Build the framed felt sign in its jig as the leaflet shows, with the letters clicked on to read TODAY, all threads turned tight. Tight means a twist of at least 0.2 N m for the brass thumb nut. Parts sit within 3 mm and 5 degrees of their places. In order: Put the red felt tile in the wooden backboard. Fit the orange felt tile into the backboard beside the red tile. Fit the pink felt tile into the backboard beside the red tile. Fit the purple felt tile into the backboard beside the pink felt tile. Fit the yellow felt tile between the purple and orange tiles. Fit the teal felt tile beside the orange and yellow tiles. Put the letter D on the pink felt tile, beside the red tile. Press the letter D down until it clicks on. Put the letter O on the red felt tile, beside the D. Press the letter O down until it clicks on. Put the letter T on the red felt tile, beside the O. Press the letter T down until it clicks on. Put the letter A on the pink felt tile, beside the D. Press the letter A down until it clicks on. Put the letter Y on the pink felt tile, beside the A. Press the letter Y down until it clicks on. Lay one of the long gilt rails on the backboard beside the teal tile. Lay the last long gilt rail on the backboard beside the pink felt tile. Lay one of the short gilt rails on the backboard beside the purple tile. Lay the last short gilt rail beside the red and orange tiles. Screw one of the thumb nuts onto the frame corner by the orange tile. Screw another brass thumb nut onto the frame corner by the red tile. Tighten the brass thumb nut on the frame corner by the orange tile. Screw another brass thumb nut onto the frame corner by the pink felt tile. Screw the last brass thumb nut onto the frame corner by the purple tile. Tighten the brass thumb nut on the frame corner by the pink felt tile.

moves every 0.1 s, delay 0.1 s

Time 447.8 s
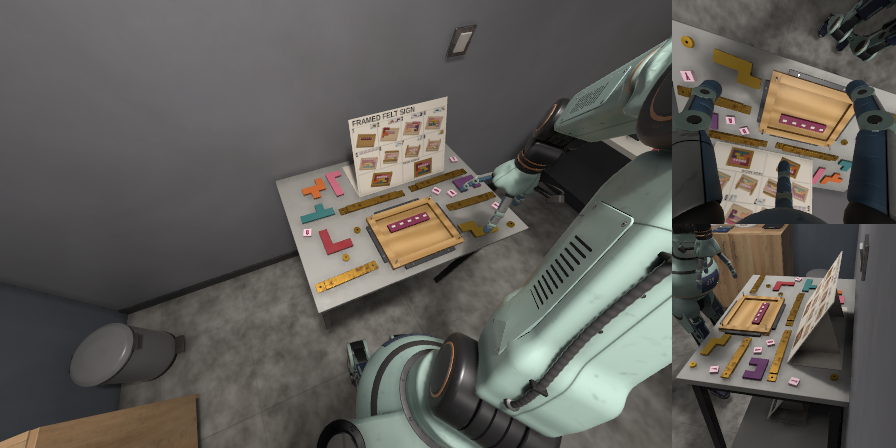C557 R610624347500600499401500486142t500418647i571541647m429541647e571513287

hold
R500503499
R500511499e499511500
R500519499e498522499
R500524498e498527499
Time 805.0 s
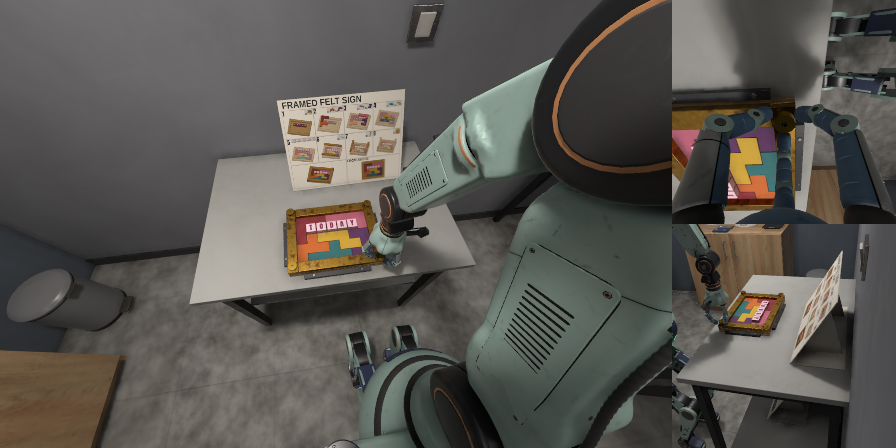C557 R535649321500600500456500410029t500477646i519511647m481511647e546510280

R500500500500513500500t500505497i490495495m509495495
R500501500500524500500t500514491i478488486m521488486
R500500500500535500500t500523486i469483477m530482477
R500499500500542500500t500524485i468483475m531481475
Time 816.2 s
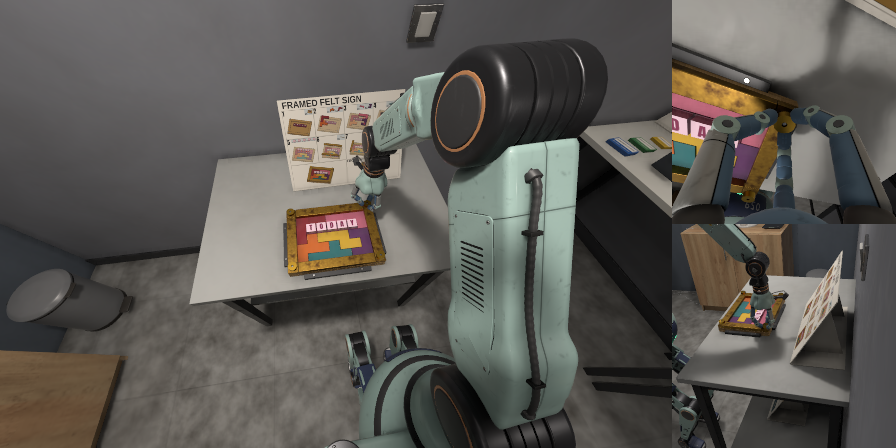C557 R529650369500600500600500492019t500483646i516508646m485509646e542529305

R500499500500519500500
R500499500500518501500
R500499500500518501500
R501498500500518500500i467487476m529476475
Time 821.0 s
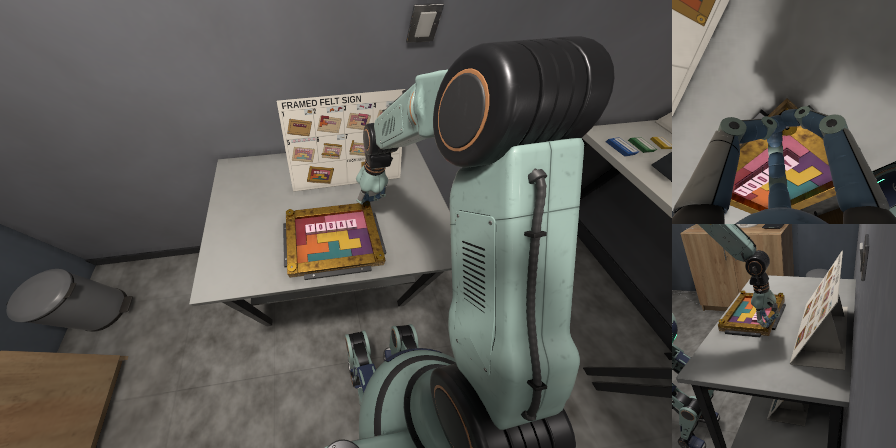C557 R529648370499600502538502407004t500493640i510498641m489493639e542528305

Rt500483504i516516506m481520509
R500504498t500494501i506507502m483518508
Rt500500501i499501500m484516508
R499504497i497498499m484517508
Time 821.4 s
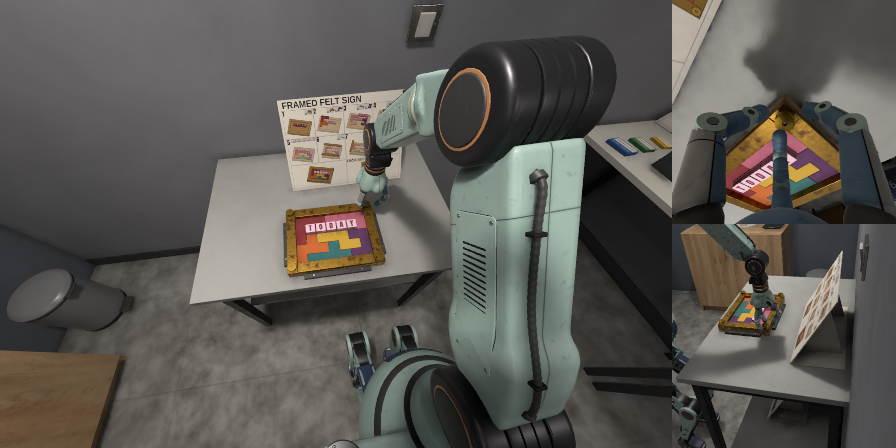C557 R529648369499600501538501408036t500471646i528517648m483504642e542528304

Ri497497499m484518508
R500504498t500501500m484519508
Rt500501500i498499499m483520508
R500505497t500501500m483520507
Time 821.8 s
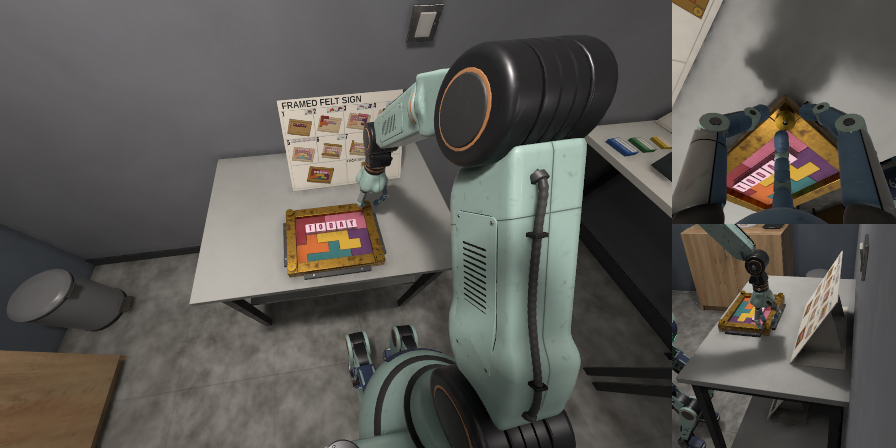C557 R529647369499600501538501407034t500473646i524515647m482507643e542528304

Ri499499500m483521507
Ri499499500m482522507
R500506496499498499500t500501500m481523507
R500506496499480499500m481523507
R500507495500457499500i499499500m481524507
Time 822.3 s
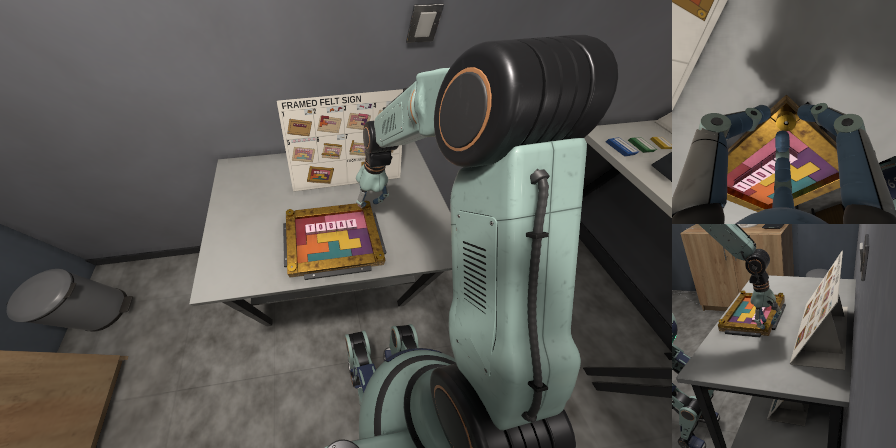C557 R529647370499600501549501413033t500474646i523513647m481508645e542528304

R501507495500445499500m481525506
R501504498501441499500m496506501
R500501500501442499500m508491497
R500501500500443499500m512487496
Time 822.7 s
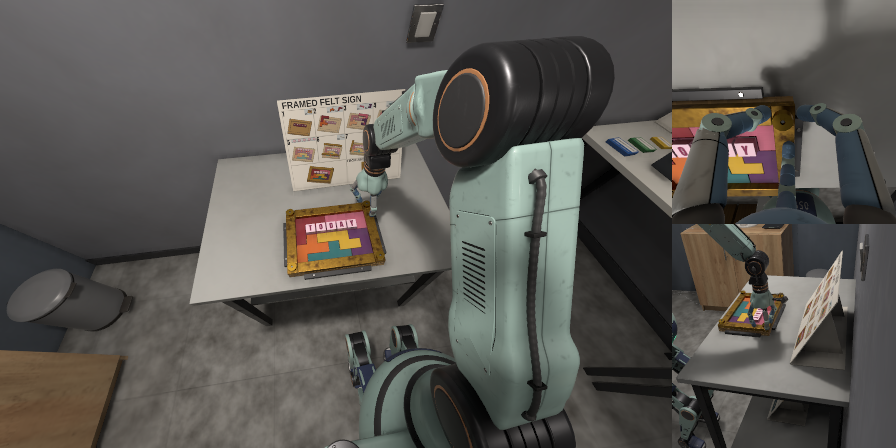C557 R529649369500600500598500480045t500474646i522513647m468524650e542528305

R500501500500443499500m510489496
R500501501501443500500
R500501501501442500500
R500501500500443500500m501498500
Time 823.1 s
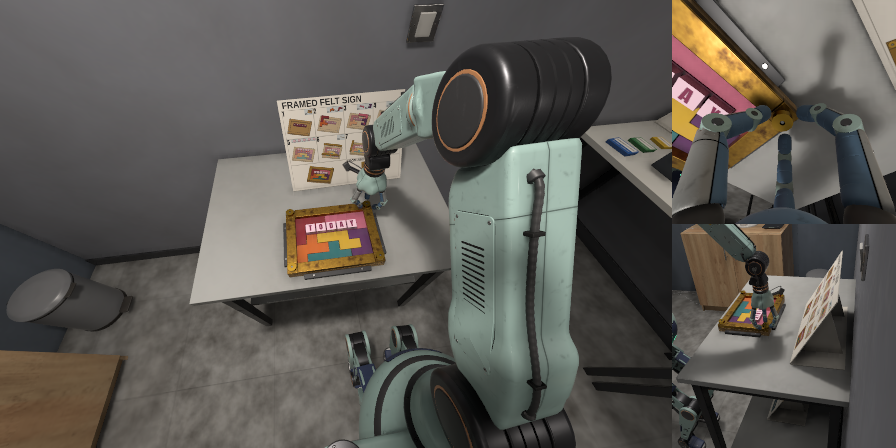C557 R529649369500600501585500552036t500474646i522513647m477514647e542528305

R500501500500461500500
R500500500500485500500
hold
R500500500
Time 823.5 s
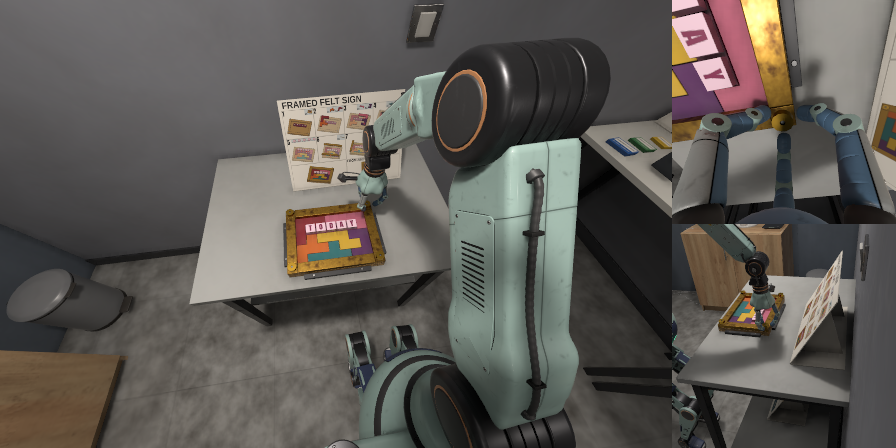C557 R529649369500600500553500585035t500474646i522513647m478513647e542528305

Rt500503500i497498500m503498500
Rt500511500i490494500m511494500
Rt500511500i489494500
Rt500507500i495497499m503498499
Rt500508494i488493492m511494492
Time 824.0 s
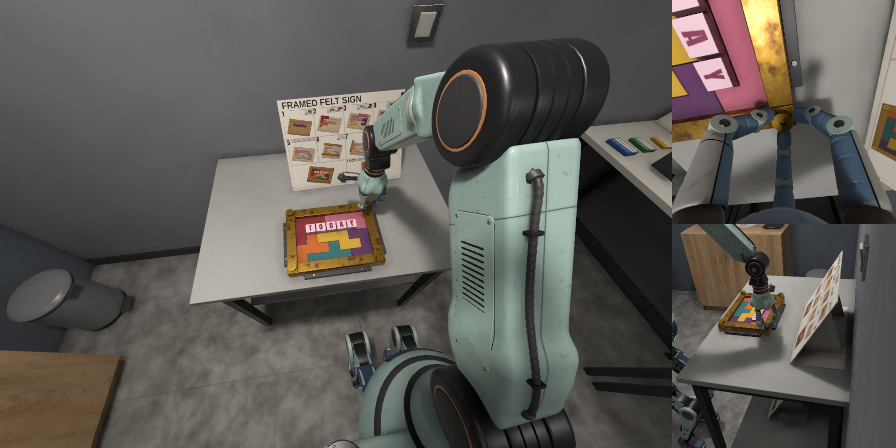C557 R529649369500600500553500585022t500480647i516509648m485509648e542528305

Rt500518488i476486482m523486482
Rt500525483i469482474m530482475
Rm528483478
Rt500525485i471482476
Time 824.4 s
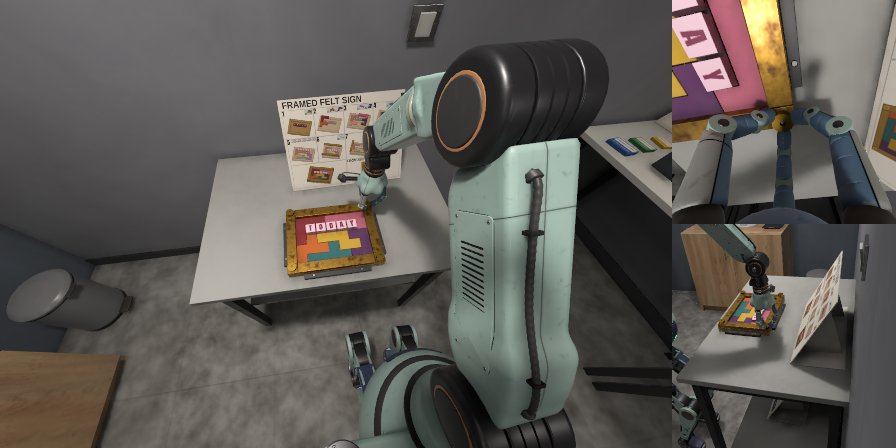C557 R529650369499600500553500585019t500481645i515509646m486508645e542529305

Ri472481477
Ri473480477
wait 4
R500499500500502500500
R500499500500505500500i473479477m527483479
R500498500500508500500
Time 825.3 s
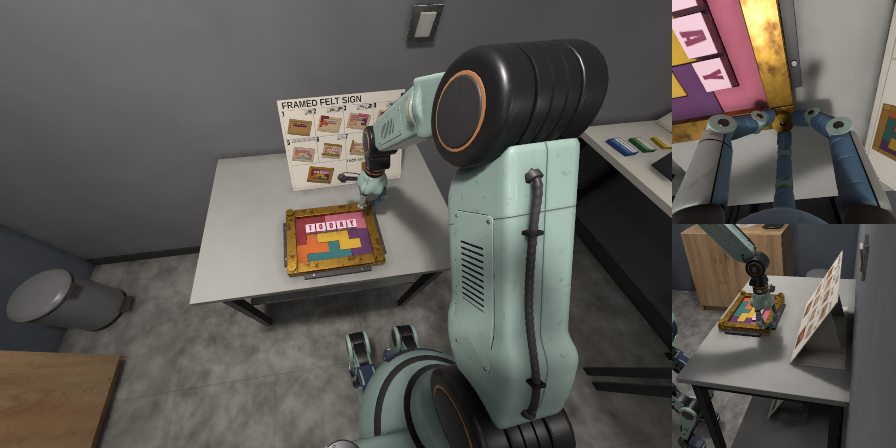C557 R529650369499600500554500584019t500481645i514510645m487508645e542529305

R500498500500509500500
R500499500500510500500
R499499500500511500500m524481480
R499499500500511500500
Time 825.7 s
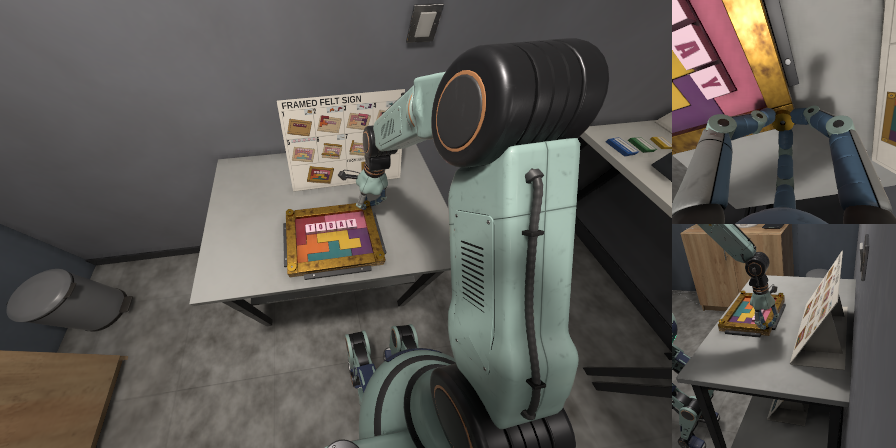C557 R529650369500600500565500576019t500481645i516508645m489510644e542529305

R499499500500511500500
R499499500500511500500m522479480
R500498500500510500500
R500498500500510500500i470485477m521477480
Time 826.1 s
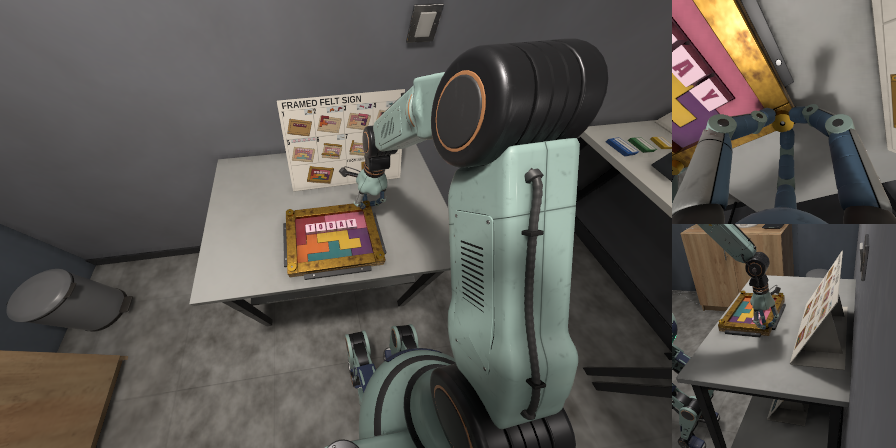C557 R529650369500600500576500564019t500481645i516506645m489511644e542529305

R499499500500511500500
R499499500500511500500t500526485i469487477m520475480
R500498500500511500500
R500498500500511500500i469489478m519473480
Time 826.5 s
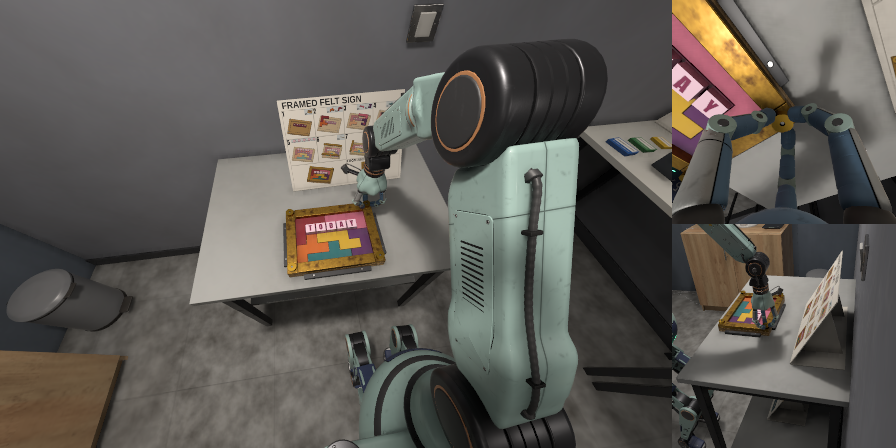C557 R529650369500600500585500552019t500481645i516504645m490512644e542529305

R500499500500510500500
R500499500500508500500t501525485i468491478m517471480
R499498500501506500500
R499498500501505500500t501525485i467493478m517470480
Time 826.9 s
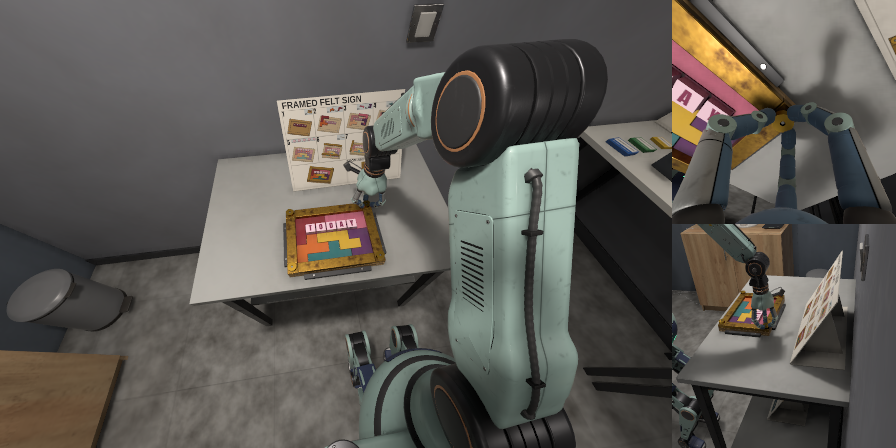C557 R529650368499600500592501540019t500481645i517503645m490512644e542529305

R500499500500504500500t501526485i466493478
R500499500500504500500
R500500500500499500500
Rt501525485i465494478m518470479
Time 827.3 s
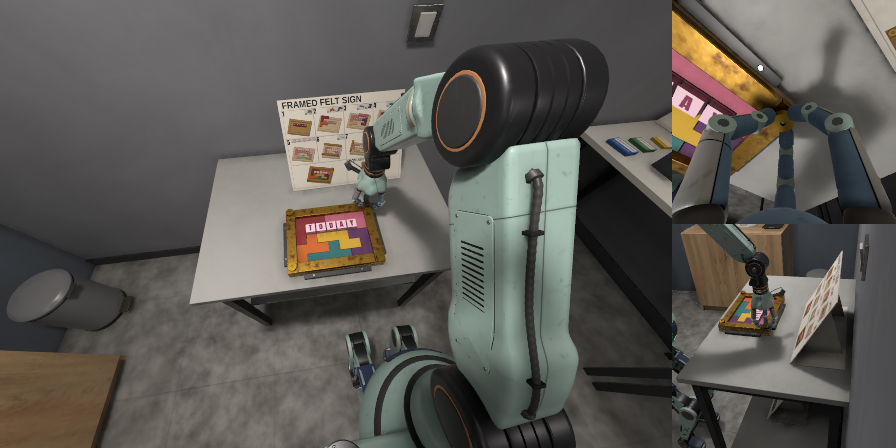C557 R529650368500600500594500534019t500481645i517503645m489510645e542528305

hold
hold
Rt501525485i465495477
Rt501513493i481495490m512485490
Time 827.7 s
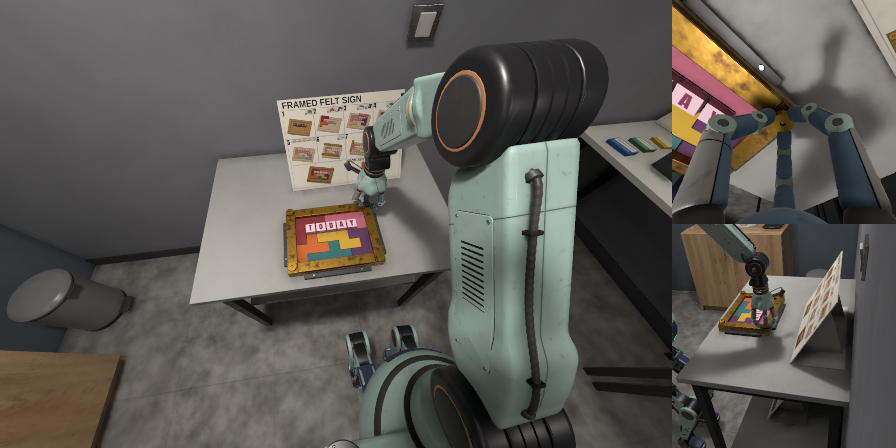C557 R529650369500600500593500537019t500481645i517504645m487508645e542529305

R500499500t500499500i500499500m501500500
Rt500498500i502501500m499501500
Rt500496500i503502500m497502500
Rt500490500i509508500m488506500
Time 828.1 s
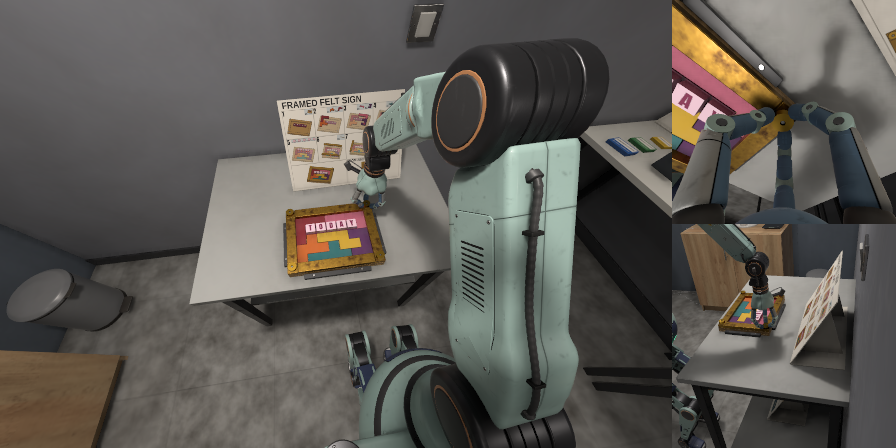C557 R529650369500600500593500537024t500478645i520504645m485510645e542528305

Rt500481501i515514501m480510501
Rt500487501i512512501m484508501
Rt500494501i506508501m492505501
hold
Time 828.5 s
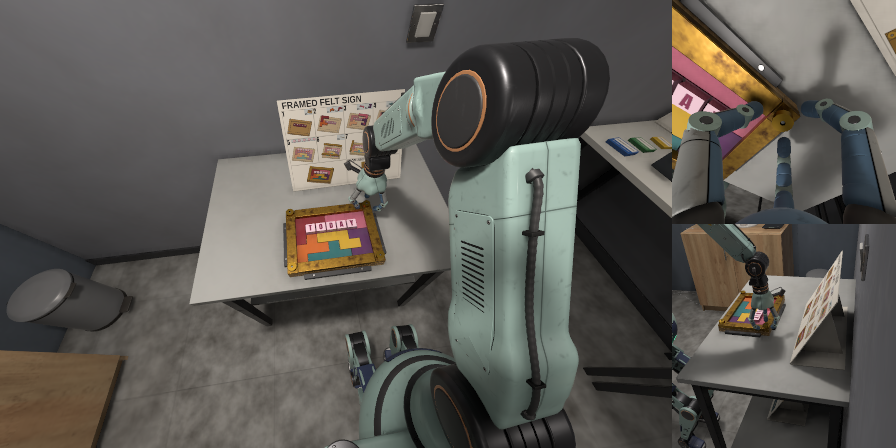C557 R529649369500600500593500537056t500463646i531516646m469517646e542528305

hold
R500498500
R500495500
R500488500
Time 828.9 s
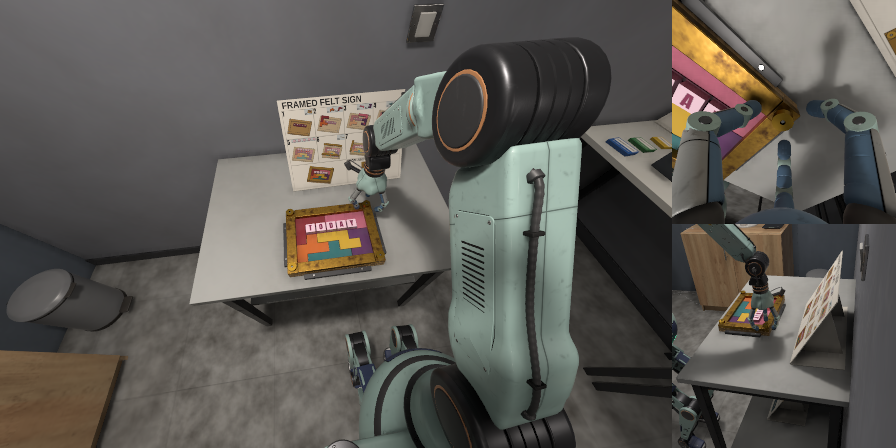C557 R529648369500600500593500537060t500462647i533519647m467519647e542528305

R500478500
R500470496
R501464491
R503461481
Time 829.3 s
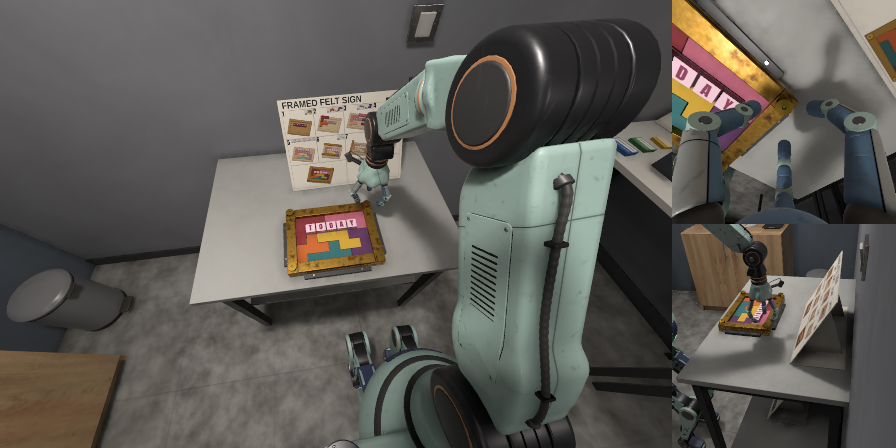C557 R529638367500600500593500537060t500462647i533519647m467519647e543524300

R506462467
R508469458
R510477452
R509485455
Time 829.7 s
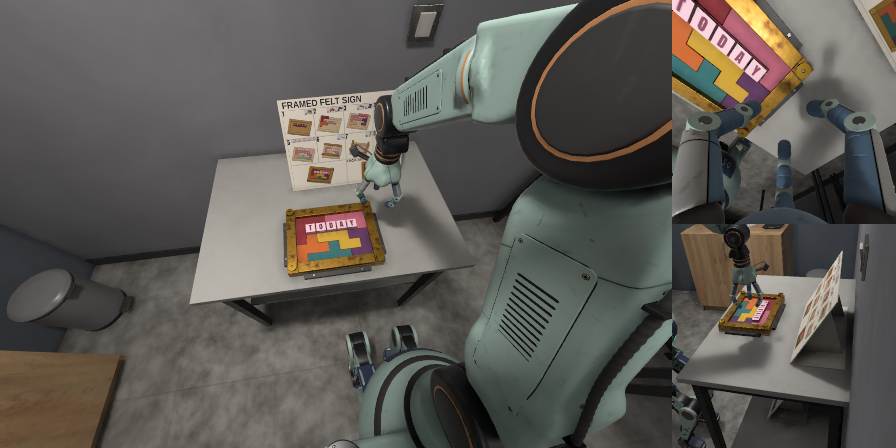C557 R532622350499600501593500537060t500462647i533519647m467519647e547510279

R507491464
R504496477
hold
R500501499
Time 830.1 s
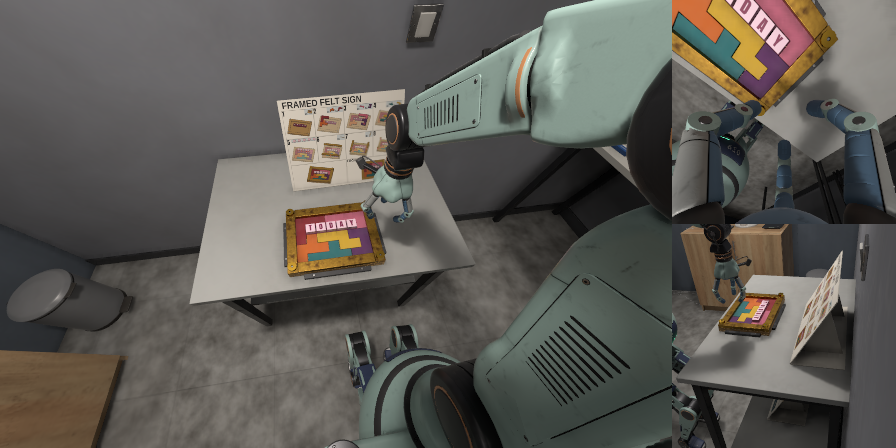C557 R534619339499600501593500537060t500462647i533519647m467519647e549506270

R500501500
hold
hold
hold
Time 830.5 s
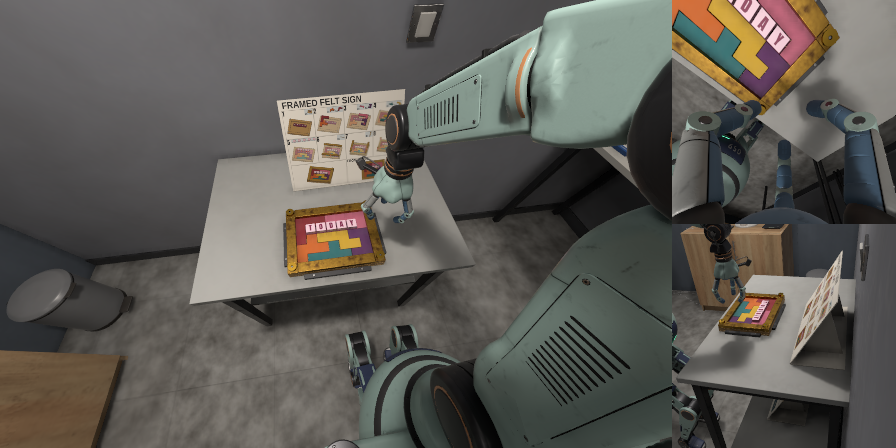C557 R534620339500600500593500537060t500462647i533519647m467519647e549506270

hold
hold
hold
hold
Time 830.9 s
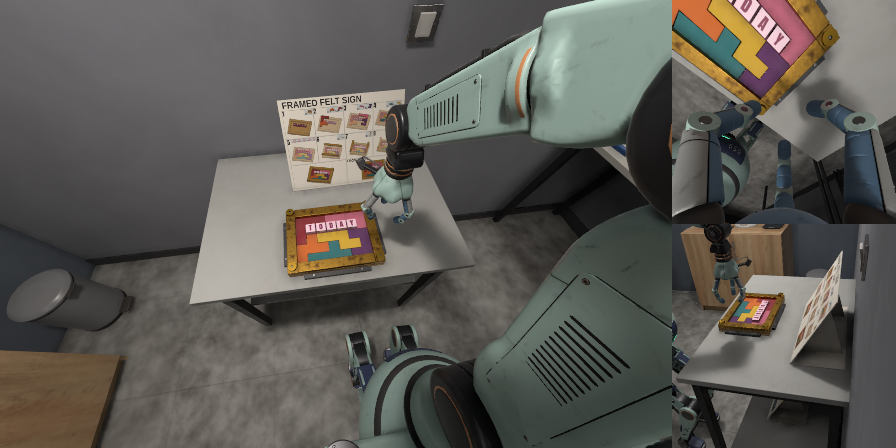C557 R534620339500600500593500537060t500462647i533519647m467519647e549506270

hold
hold
hold
hold
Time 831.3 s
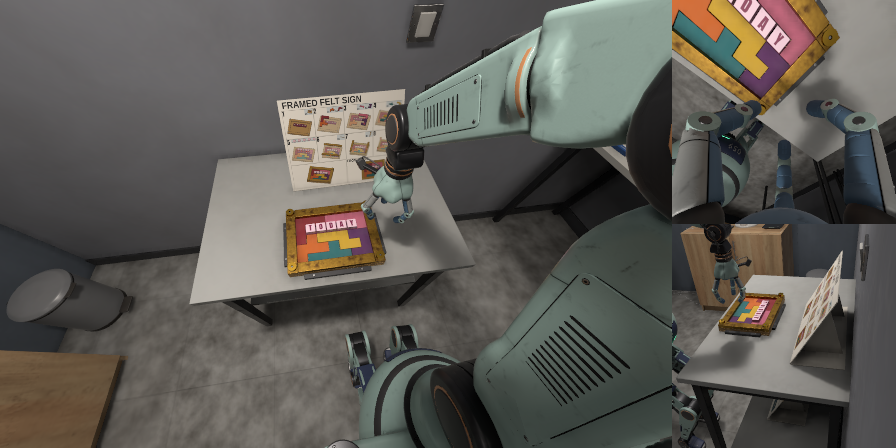C557 R534620339500600500593500537060t500462647i533519647m467519647e549506270

done
